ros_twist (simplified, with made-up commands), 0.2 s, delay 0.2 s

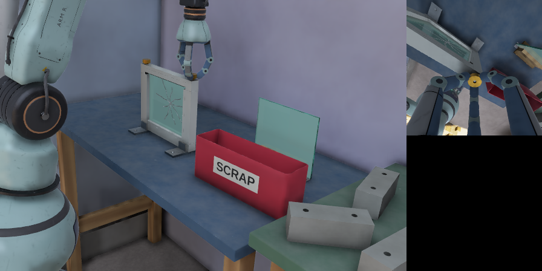R 403 153 241, 0 0 -100, 34 -94 0, 21, tips 0 -18 146, 16 11 146, -15 9 146. Base. Camera -85 -907 512, 42 83 -36, 90 -43 5

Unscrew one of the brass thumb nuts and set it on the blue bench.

twist: {linear: {x: -0.001, y: 0.003, z: 0.001}, angular: {x: 0.00, y: 0.00, z: 2.25}}
gripper: {position: 0.006}
thumb: {thumb_x: 0.000, thumb_y: 0.000, thumb_z: 0.000}
index: {index_x: 0.000, index_y: 0.000, index_z: 0.000}
middle: {middle_x: 0.000, middle_y: 0.000, middle_z: 0.000}
cmd_vel: {linear: {x: 0.000, y: 0.000}, angular: {z: 0.00}}
